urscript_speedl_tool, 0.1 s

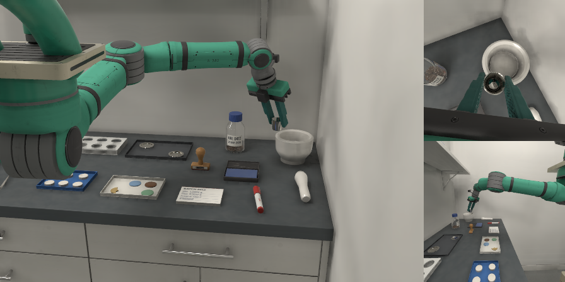R 219 488 1420, 31 88 36, 76 0 -65, 39. Camera 644, 0 37 93, 100 0 0

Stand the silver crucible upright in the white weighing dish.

speedl(in_tool([0.130, 0.066, 0.101, -0.05, -0.02, 0.02]), a=5)
rq_move(195)
